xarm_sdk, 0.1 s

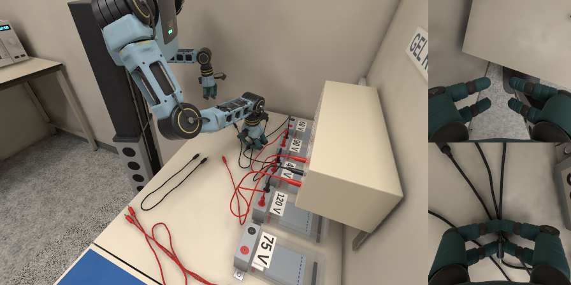R 421 -67 2, 11 12 -99, 73 -68 0, 0, tips 19 -4 109, 19 6 110, -19 11 108, -19 -9 106. L 225 247 56, 14 -1 -99, -6 -100 0, 24, tips 19 20 109, 19 -20 109, -19 -20 109, -19 20 109. Base. Camera 312 -768 580, -6 78 -63, 100 7 -2
right.set_servo_cartesian([420.6, -67.4, 2.2, -179.9, -9.7, 47.0])
right.set_gripper_position(0)
right.move_thumb(18.6, -4.0, 109.5)
right.move_index(18.6, 6.1, 110.3)
right.move_middle(-18.6, 10.9, 107.7)
right.move_ring(-18.6, -9.0, 106.4)
left.set_servo_cartesian([224.7, 246.7, 56.3, 179.7, -7.9, -3.4])
left.set_gripper_position(180)
left.move_thumb(18.6, 20.0, 108.9)
left.move_index(18.6, -19.8, 108.8)
left.move_middle(-18.6, -20.4, 109.0)
left.move_ring(-18.6, 20.5, 109.2)
base.move(0.0, 0.0, 0.0)

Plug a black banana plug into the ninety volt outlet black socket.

right.set_servo_cartesian([412.9, -64.7, 18.3, -179.9, -9.7, 47.0])
right.move_thumb(18.6, 12.9, 91.5)
right.move_index(18.6, -18.4, 79.9)
right.move_middle(-18.6, -11.0, 83.3)
right.move_ring(-18.6, 11.7, 85.6)
left.set_servo_cartesian([224.7, 246.7, 56.3, 179.8, -7.9, -3.4])
left.set_gripper_position(181)
left.move_thumb(18.5, 19.9, 108.8)
left.move_index(18.6, -19.7, 108.9)
left.move_middle(-18.6, -21.1, 109.3)
left.move_ring(-18.6, 20.9, 108.9)
base.move(0.2, 0.0, 0.0)
